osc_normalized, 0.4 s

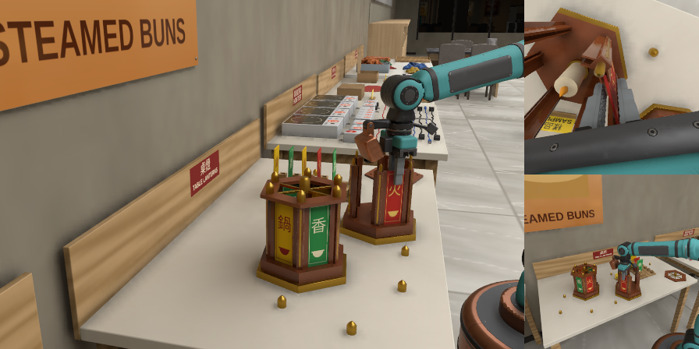R 517 271 171, 0 0 -100, -56 83 0, 16. Camera 417 1602 580, 32 -90 -29, -94 -33 0

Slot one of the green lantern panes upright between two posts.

[0.034, -0.040, 0.315, -0.003, 0.004, 0.035, 0.71]
